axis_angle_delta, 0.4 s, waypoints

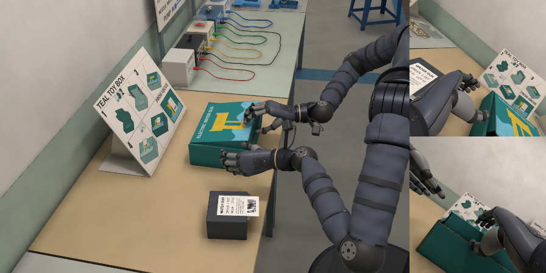R 491 53 114, 69 34 -64, 57 28 77, 43, tips 15 25 123, 21 83 125, 4 83 125, -13 86 121, -28 80 109. L 482 219 141, 81 -50 -31, -52 -85 0, 58, tips 15 -9 125, 21 -82 126, 4 -82 125, -13 -83 122, -27 -84 109. Base. Camera 1 1152 966, 43 -68 -59, -87 -49 -6

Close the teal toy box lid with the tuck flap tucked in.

right position: -0.1 -0.1 0.0; rotation: -0.55 0.81 0.20 0.2; gripper: 6.1; thumb: 0.0 -1.7 0.1; index: 0.0 -0.1 0.0; middle: 0.0 -0.1 0.0; ring: 0.0 -0.3 0.0; little: 0.0 0.4 0.0
left position: 0.0 0.0 0.0; gripper: 5.5; thumb: 0.0 -0.3 0.0; index: 0.0 0.0 0.0; middle: 0.0 0.1 0.0; ring: 0.0 0.0 0.0; little: 0.0 -0.1 0.0
base: 0.0 0.0 0.0
